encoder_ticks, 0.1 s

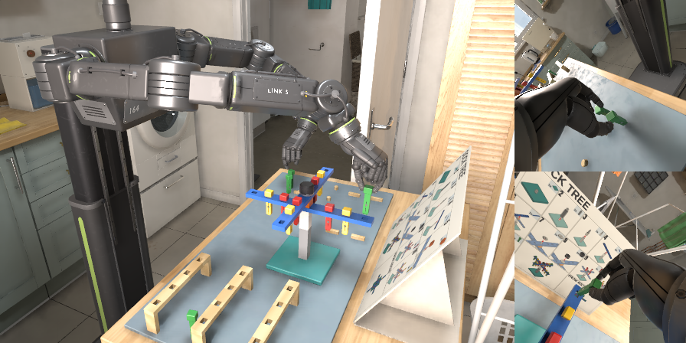R joints 93 6 -107 47 74 -54 53, 721 -40 1084, 1 -1 -100, 100 -3 1, 5, tips 13 27 104, 13 53 105, 5 37 53, -9 36 47, -18 35 43. L joints 68 68 -94 92 120 -67 -99, 410 306 938, 0 0 -100, 34 94 0, 18, tips 12 -18 104, 13 -61 106, 5 -36 62, -9 -34 55, -18 -33 50. Torso joints 832. Base. Camera 860 -811 1476, -41 80 -43, 89 45 -2
3112,2114,835,2584,2886,1430,2653,5,13,27,104,13,53,105,5,37,53,-9,36,47,-18,35,43,2822,2821,983,3097,3418,1282,916,18,12,-18,104,13,-61,106,5,-36,62,-9,-34,55,-18,-33,50,832,0,0,2048

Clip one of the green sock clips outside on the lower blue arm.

3108,2122,821,2610,2857,1442,2693,0,14,38,101,15,42,102,5,37,53,-9,36,47,-18,35,42,2799,2798,980,3066,3416,1292,890,18,13,-19,104,12,-60,106,5,-36,62,-9,-34,55,-17,-33,50,832,0,0,2048
